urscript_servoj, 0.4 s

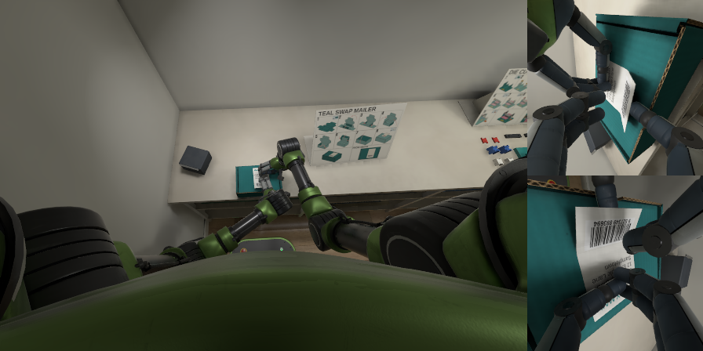R joints -14 7 77 3 -84 -78, 478 -22 83, -4 68 -73, 0 73 68, 0, tips 0 4 141, 12 7 146, -12 9 147. L joints -57 -4 89 -16 -85 69, 408 -20 106, 79 23 -57, -58 -3 -81, 27, tips 0 25 146, 12 -19 146, -12 -19 147. Torso joints 797. Base. Camera 90 -4 978, 39 -2 -92, -6 -100 0
servoj([-0.2377, 0.1164, 1.3403, 0.0607, -1.4718, -1.3622]) # right
rq_move(255) # right
set_thumb([0.000, 0.004, 0.141]) # right
set_index([0.012, 0.007, 0.146]) # right
set_middle([-0.012, 0.009, 0.147]) # right
servoj([-0.9870, -0.0749, 1.5490, -0.2855, -1.4785, 1.2019]) # left
rq_move(200) # left
set_thumb([0.000, 0.025, 0.146]) # left
set_index([0.012, -0.019, 0.146]) # left
set_middle([-0.012, -0.019, 0.147]) # left
set_torso([0.797])
set_base([0.000, 0.000, 0.0000])

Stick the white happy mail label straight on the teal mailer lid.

servoj([-0.2409, 0.1258, 1.3146, 0.0559, -1.4635, -1.3561]) # right
set_thumb([0.000, -0.001, 0.143]) # right
set_index([0.012, 0.003, 0.145]) # right
set_middle([-0.012, 0.002, 0.145]) # right
servoj([-1.1048, -0.1361, 1.6356, -0.2755, -1.5399, 1.3066]) # left
rq_move(208) # left
set_thumb([0.000, 0.021, 0.144]) # left
set_middle([-0.012, -0.020, 0.147]) # left
set_base([0.000, 0.000, -0.0002])
